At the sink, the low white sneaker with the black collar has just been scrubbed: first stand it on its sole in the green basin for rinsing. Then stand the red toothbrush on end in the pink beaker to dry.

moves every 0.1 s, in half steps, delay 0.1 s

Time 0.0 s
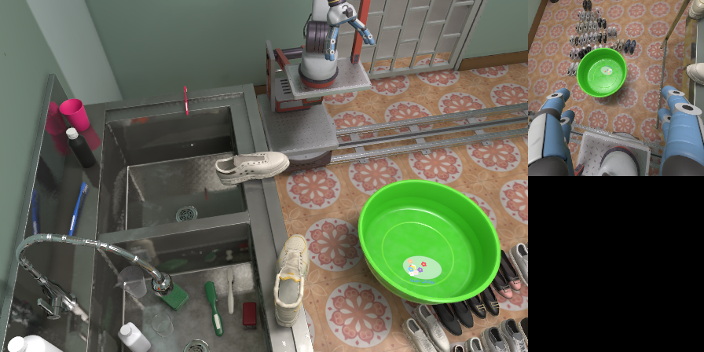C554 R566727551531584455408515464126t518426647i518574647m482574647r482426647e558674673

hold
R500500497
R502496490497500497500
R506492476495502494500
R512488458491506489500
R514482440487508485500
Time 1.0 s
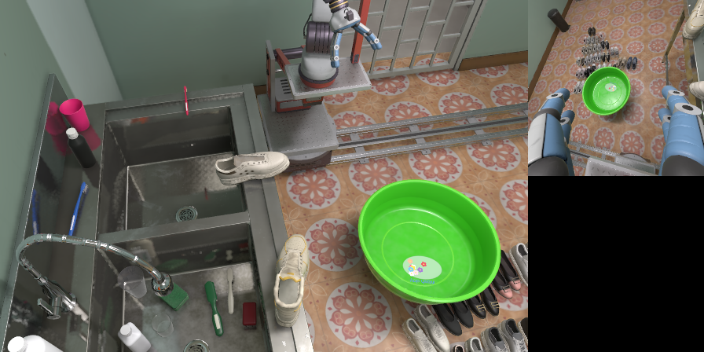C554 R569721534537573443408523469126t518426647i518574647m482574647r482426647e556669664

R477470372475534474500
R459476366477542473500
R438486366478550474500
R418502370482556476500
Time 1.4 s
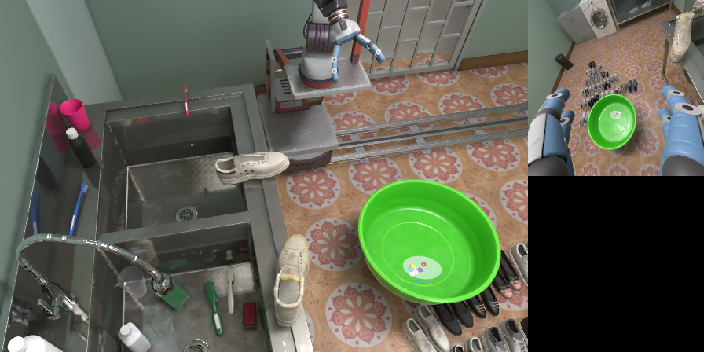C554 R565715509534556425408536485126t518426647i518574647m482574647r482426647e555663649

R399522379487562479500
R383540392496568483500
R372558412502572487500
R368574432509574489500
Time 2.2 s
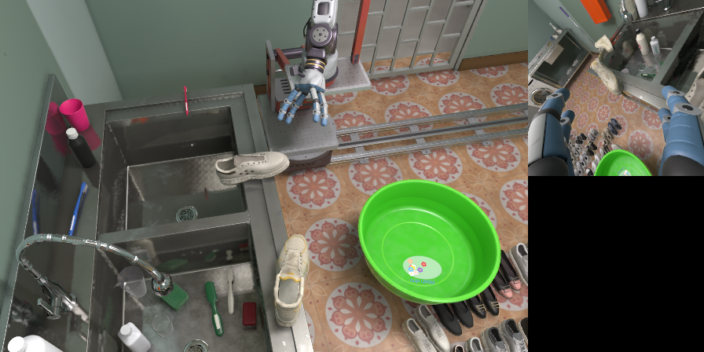C554 R519735474470555422436550559126t518426647i518574647m482574647r482426647e550659607

R430590520538550501500
R450584530540544500500
R466578534541538499500
R482568534539532496500
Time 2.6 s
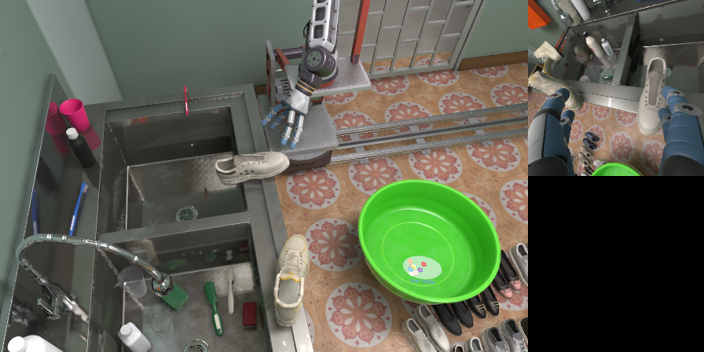C554 R504753478448571453463531587126t518426647i518574647m482574647r482426647e548663589

R493558532534524494500
R501546528530518492500
R505538525526514493500
R506528519519512494500
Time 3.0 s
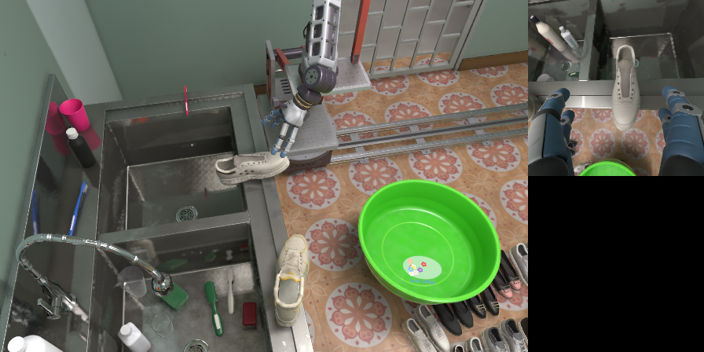C554 R501766485444581481480510598126t518426647i518574647m482574647r482426647e546667578

R505516512513508497500
R502508506
hold
hold
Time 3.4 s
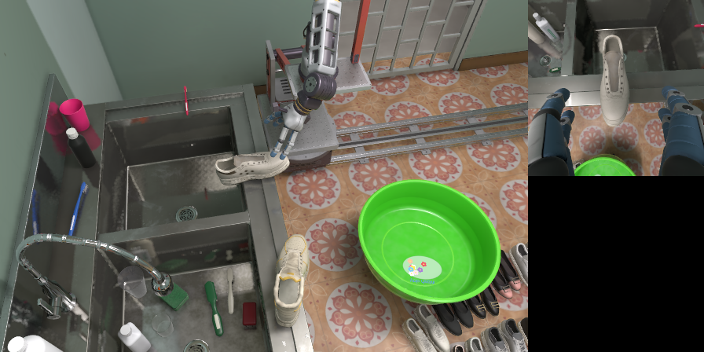C554 R502770488446584493486500599126t518426647i518574647m482574647r482426647e546669573

R497500500
R492510499t500504500i500496500m500496500r500504500
R485522497t500507500i500493500m500493500r500507500
R474542494t500510500i500491500m500491500r500509500
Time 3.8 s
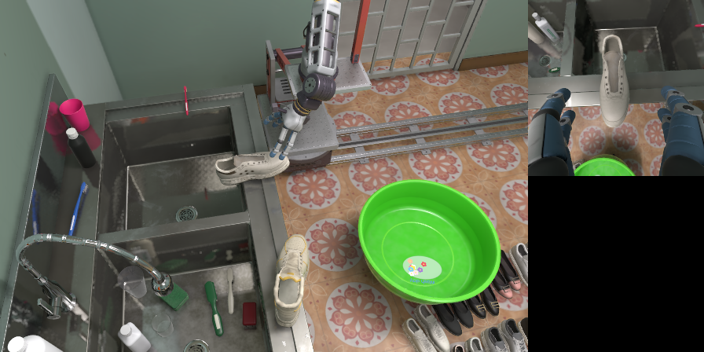C554 R501771488446584492486500599126t518429647i518571647m482571647r482429647e546669573

R464556494500498500500t500510500i500490500m500490500r500510500
R455570494t500508500i500490500m500490500r500510500
R452572494t500506500i500496500m500496500r500504500
R452574491500498500500t500505500i500496500m500496500r500504500
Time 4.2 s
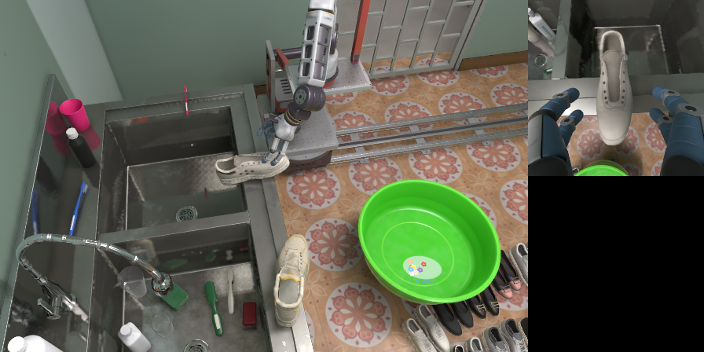C554 R494783487446584492485500599102t518441647i518559647m482559647r482441647e542673567

R455568491t500499500i500495500m500495500r500505500
R459562493t500511502i500474500m500474500r500526500
R466552495t500498500i500499500m500500499r500500499
R473540497t500500499m500505499r500495499
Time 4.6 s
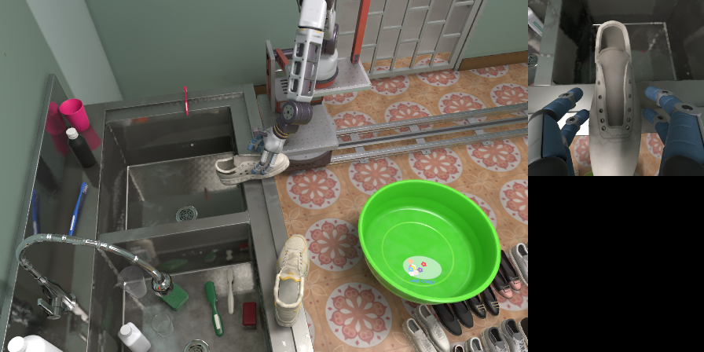C554 R485796485446584492485500599080t518448648i518544648m482548647r482452647e537679558

R480532499i500511499m500508499r500493499
R489516499m500503500r500497500
hold
hold
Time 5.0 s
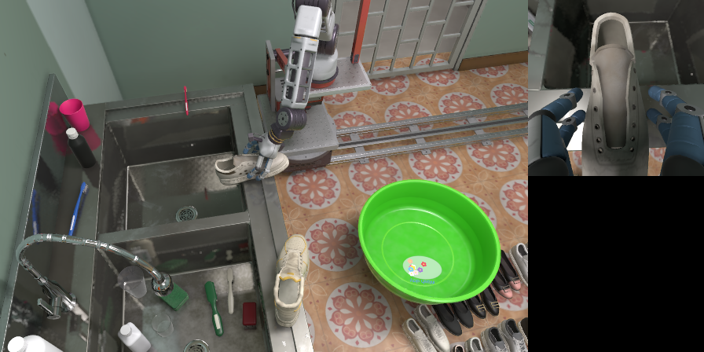C554 R482802485446584492485500599093t518445647i518554647m482555646r482445646e534682555

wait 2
Rt500505500i500497500m500497500r500503500
Rt500507500i500495500m500495500r500505500
Rt500505500i500495500m500495500r500505500
Ri500495500m500495500r500505500
Ri500495500m500495500r500505500
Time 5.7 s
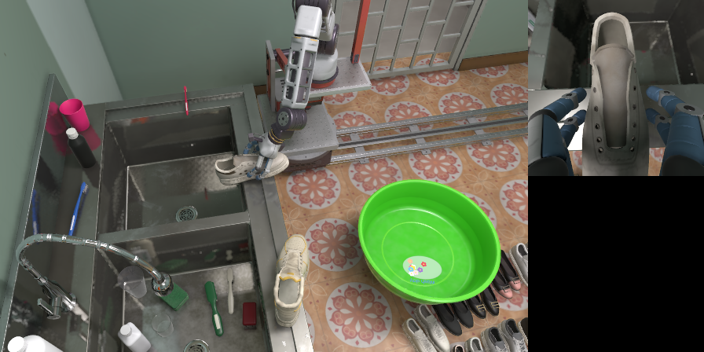C554 R482801485446584492485500599083t518451647i518550647m482551647r482449647e534682555

Rt500501500i500495500m500495500r500505500
Rt500502500i500495500m500500501r500501500
Rt500503500i500495500m500501500r500499500
Rt500503500i500495500r500499500
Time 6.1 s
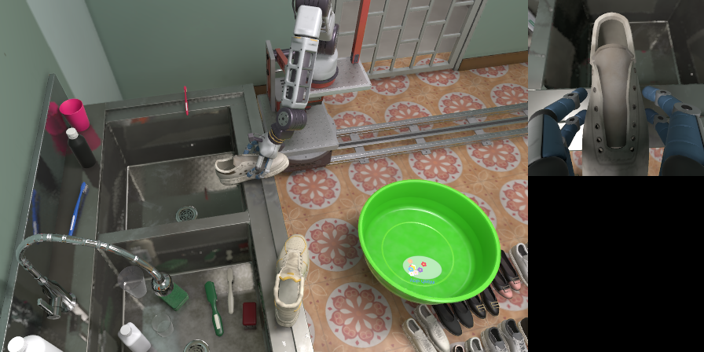C554 R482801485446584492485500599076t518453647i518544647m482550647r482451647e534682555

Rt500503500i500495500
Ri500499500
Rt500503500i500501500
Rt500504500i500501500
Rt500504500
Rt500499500i500499500m500499500r500501500
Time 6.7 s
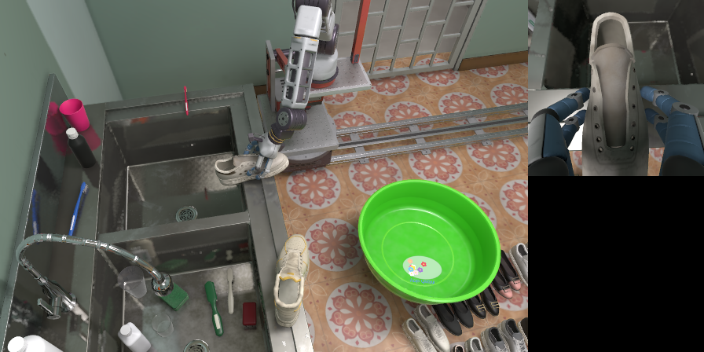C554 R482801485446584492485500599069t518458647i518543647m482550647r482450646e534682555

Rt500514498i500478497m500478499r500523499
Rt500529493i500458488m500456491r500544491
Rt500539487i500446477m500444481r500557481
hold
Ri500451479m500449482r500552482
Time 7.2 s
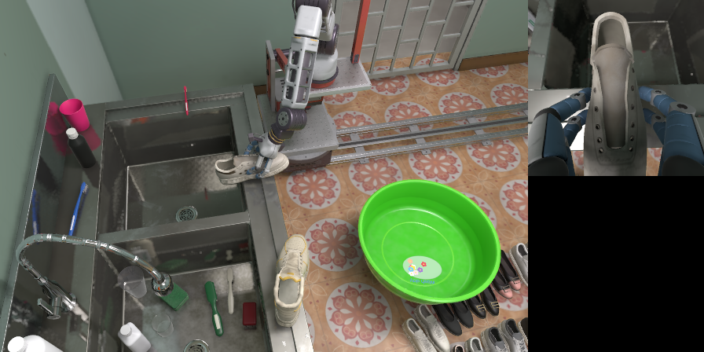C554 R482802485446584492485500599056t518464646i518536646m482542646r482457646e534682554

hold
Rt500532489r500548483
hold
R500498500
R504486499
R511470501
R521450503
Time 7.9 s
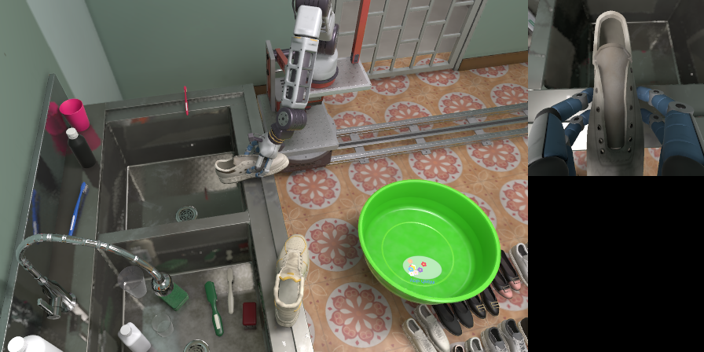C554 R482801485446584492485500599053t518465645i518534646m482540646r482459646e534682555

R530438504500498500500
R545434506500496500500
R563440506500494500500
R586458508498490501500
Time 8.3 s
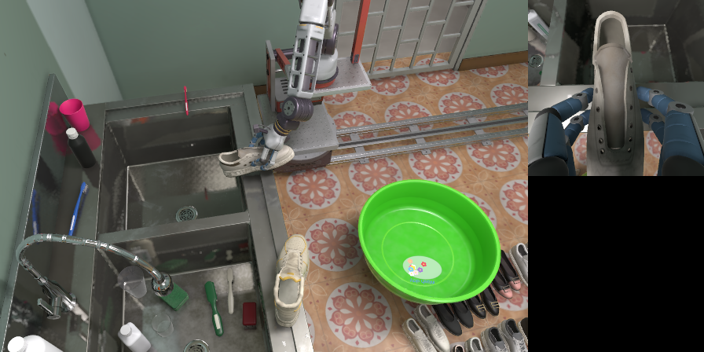C554 R488790486446584491483500599053t518465645i518534646m482540646r482459646e538676562

R602478508498486501500
R611496510498484501500
R613504509498484501500
R616508509497482500500
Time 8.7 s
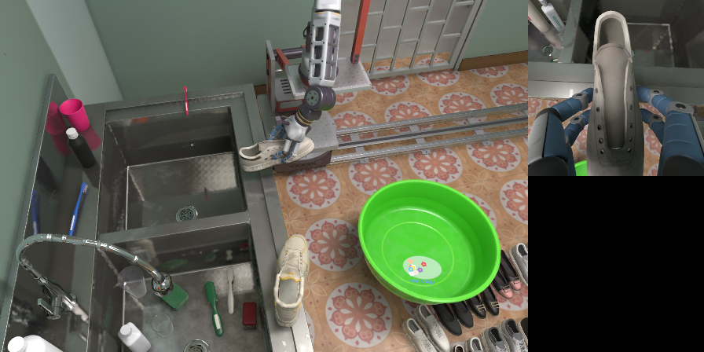C554 R507784487446583485475501597053t518465645i518534646m482540646r482459646e547672568

R617510507499482498500
R618510509500482500500
R617512507498482501500
R616516509498480501500
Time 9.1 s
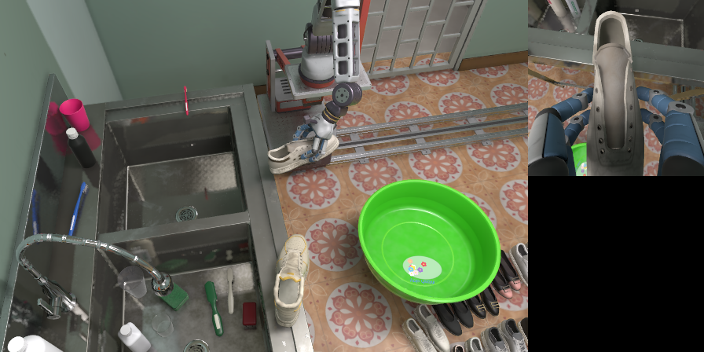C554 R530786488448583478463502593053t518465645i518534646m482540646r482459646e556670571

R614522507497480500500
R613530506498478501500
R610536503498476501500
R608546502498474501500
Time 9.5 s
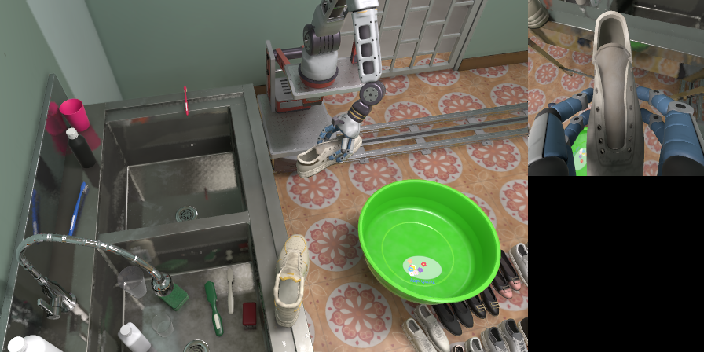C554 R554790490451582470451503587053t518465645i518534646m482540646r482459646e566671571

R603552504497474500500
R600560503497472500500
R597564499496470501500
R594570499496470501500
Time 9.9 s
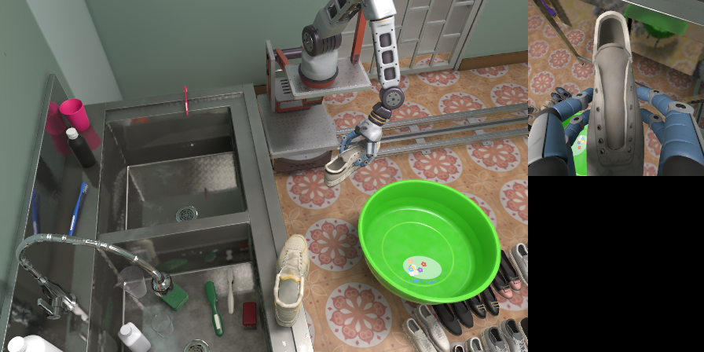C554 R578802490457580459434503575053t518465645i518534646m482540646r482459646e580677566

R588574498497470503500
R584580496498468501500
R581584496497466500500
R580586497497466500500
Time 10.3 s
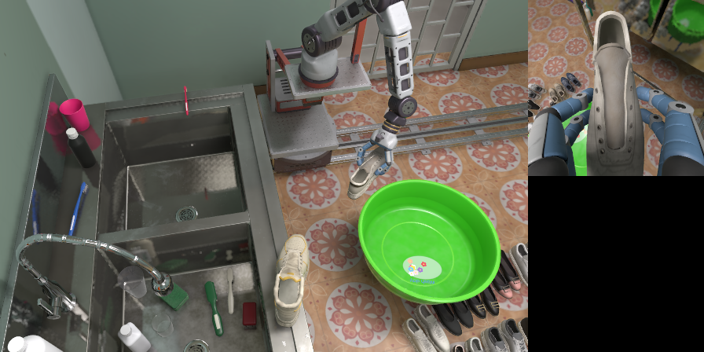C554 R594816489464579450421503561053t518465645i518534646m482540646r482459646e590685561

R578586496496468501500
R580586495496468501500
R580584495496468501500
R580584495497468503500
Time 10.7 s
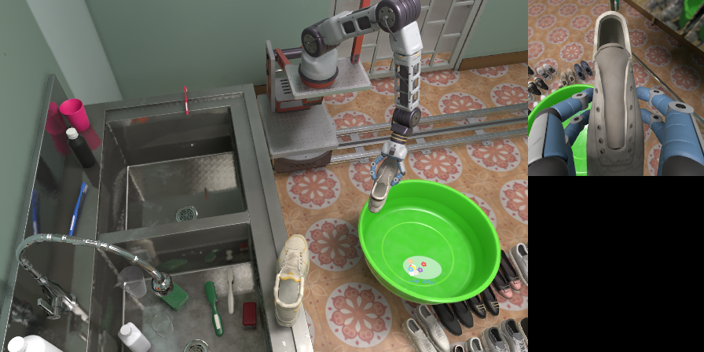C554 R610833488476577441409504542053t518465645i518534646m482540646r482459646e602698554

R579586493497468503500
R579586493497466500500
R577584494497466500500
R578584496496468501500
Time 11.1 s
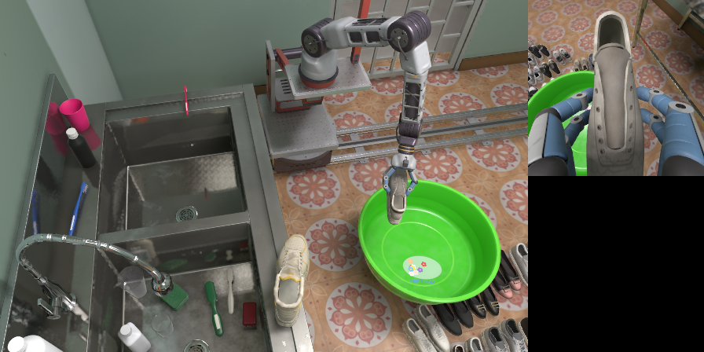C554 R626850487488576436402502521053t518465645i518534646m482540646r482459646e614713550

R580586495496468501500
R579588493497468500500
R576588493497470500500
R574588494496474501500
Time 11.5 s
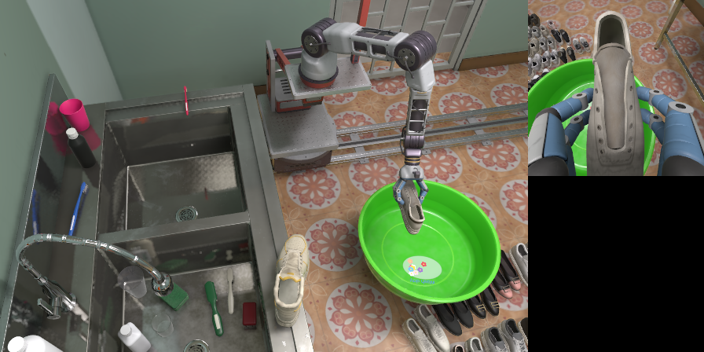C554 R644870486504574433400501496053t518465645i518534646m482540646r482459646e624735547

R573590493496476501500
R570592493498480501500
R567596492498484501500
R566596494499486498500
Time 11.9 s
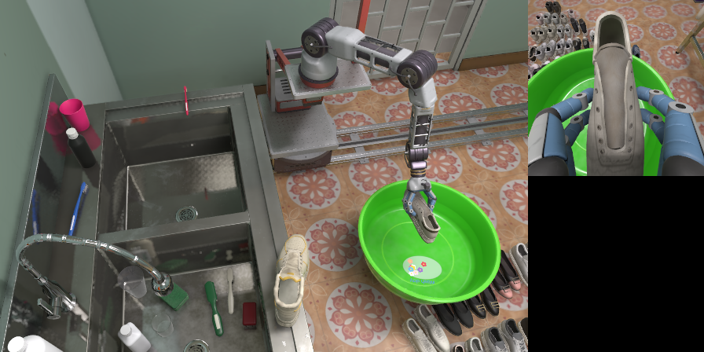C554 R659889485513573433402500481053t518465645i518534646m482540646r482459646e630756547

R561598495499488498500
R553590494
R546580495
R534560497
